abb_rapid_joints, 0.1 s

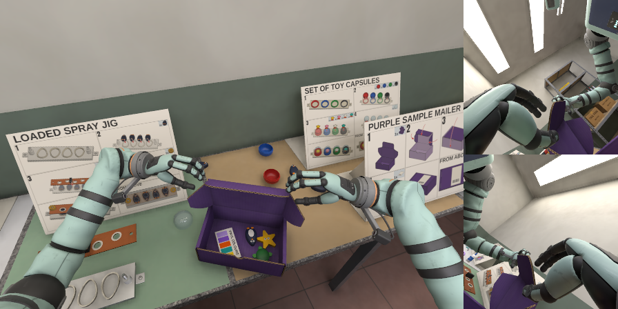R joints 27 30 -12 100 142 -75 -45, 433 -71 1028, 0 85 -53, 4 53 85, 33, tips 13 16 105, 18 62 105, 3 62 105. L joints 26 31 -1 92 154 -96 -39, 438 152 1029, -4 -85 -53, -1 53 -85, 33, tips 13 -16 104, 18 -62 105, 3 -62 105. Torso joints 273. Base. Camera 128 14 1407, 73 12 -67, 15 -99 -1
T_ROB_R: MoveAbsJ [26.8,30.2,-12.3,100.2,141.5,-75.0,-45.0], vmax, fine, tool0;
T_ROB_R: g_MoveTo 33.1;
T_ROB_R: Set_thumb [12.5,16.1,105.0];
T_ROB_R: Set_index [18.0,61.7,105.4];
T_ROB_R: Set_middle [3.4,62.1,105.2];
T_ROB_L: MoveAbsJ [25.9,31.2,-0.6,92.4,153.9,-96.2,-38.8], vmax, fine, tool0;
T_ROB_L: g_MoveTo 33.2;
T_ROB_L: Set_thumb [12.8,-16.3,104.2];
T_ROB_L: Set_index [17.8,-62.1,104.9];
T_ROB_L: Set_middle [3.3,-62.0,105.1];
Set_torso [273.3];
Set_base [0.0,0.0,0.0];

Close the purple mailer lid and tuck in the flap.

T_ROB_R: MoveAbsJ [27.1,31.9,-12.5,99.5,143.5,-74.6,-41.1], vmax, fine, tool0;
T_ROB_R: g_MoveTo 32.9;
T_ROB_R: Set_thumb [12.6,16.2,105.0];
T_ROB_R: Set_index [18.0,61.6,105.4];
T_ROB_R: Set_middle [3.3,61.8,105.3];
T_ROB_L: MoveAbsJ [26.4,33.2,-1.3,91.1,155.6,-95.6,-35.0], vmax, fine, tool0;
T_ROB_L: g_MoveTo 33.0;
T_ROB_L: Set_thumb [13.0,-16.3,103.9];
T_ROB_L: Set_index [17.7,-61.3,105.0];
T_ROB_L: Set_middle [3.3,-61.4,104.6];
Set_base [0.0,0.2,0.0];
